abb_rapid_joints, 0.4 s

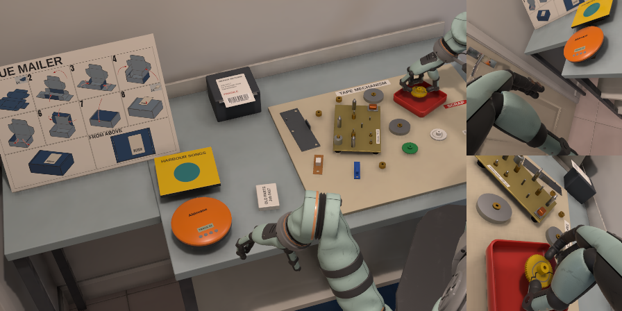R joints -26 67 11 78 125 -56 -46, 269 -607 42, -1 5 -100, 95 30 0, 21, tips 13 15 91, 14 61 92, 5 37 53. L joints 19 -6 -19 131 43 -146 73, 391 102 194, 0 0 -100, -100 0 0, 81, tips 13 10 103, 18 -89 104, 3 -89 105. Torso joints 329. Base. Camera 83 775 1222, 33 -62 -71, -92 -39 -8
T_ROB_R: MoveAbsJ [-25.9,66.7,11.5,77.7,125.0,-55.7,-46.1], vmax, fine, tool0;
T_ROB_R: g_MoveTo 21.3;
T_ROB_R: Set_thumb [13.4,15.3,91.3];
T_ROB_R: Set_index [13.8,61.1,92.1];
T_ROB_R: Set_middle [5.2,37.3,52.9];
T_ROB_L: MoveAbsJ [18.5,-5.9,-18.7,131.0,42.7,-146.1,73.0], vmax, fine, tool0;
T_ROB_L: g_MoveTo 80.6;
T_ROB_L: Set_thumb [12.8,10.3,103.3];
T_ROB_L: Set_index [17.8,-89.0,104.3];
T_ROB_L: Set_middle [3.4,-89.5,105.3];
Set_torso [328.8];
Set_base [0.0,0.0,0.0];

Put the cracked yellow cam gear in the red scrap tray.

T_ROB_R: MoveAbsJ [-24.0,64.4,10.7,75.1,124.8,-56.3,-48.6], vmax, fine, tool0;
T_ROB_R: g_MoveTo 6.0;
T_ROB_R: Set_thumb [13.6,23.0,88.9];
T_ROB_R: Set_index [15.2,51.4,88.8];
T_ROB_R: Set_middle [5.2,37.3,52.8];
Set_base [0.0,-0.1,0.0];
